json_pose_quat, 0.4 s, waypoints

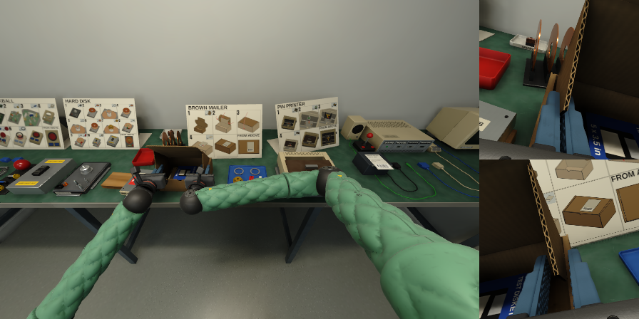R 699 161 105, 99 -3 -14, -3 -100 -1, 20. L 701 365 103, 99 2 -14, 2 -100 3, 2. Base. Head 0 40. Camera 146 5 626, 76 0 -65, 0 -100 0
{"right": {"position": [0.699, 0.161, 0.105], "rotation": [0.008, 0.756, -0.015, 0.654], "gripper": 0.020}, "left": {"position": [0.701, 0.365, 0.103], "rotation": [0.003, 0.756, 0.019, 0.654], "gripper": 0.002}, "base": [0.000, 0.000, 0.000], "head": [-0.002, 0.698]}

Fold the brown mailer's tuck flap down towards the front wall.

{"right": {"position": [0.639, 0.165, 0.131], "rotation": [0.003, 0.763, -0.010, 0.646]}, "left": {"rotation": [0.001, 0.754, 0.017, 0.656], "gripper": 0.000}}
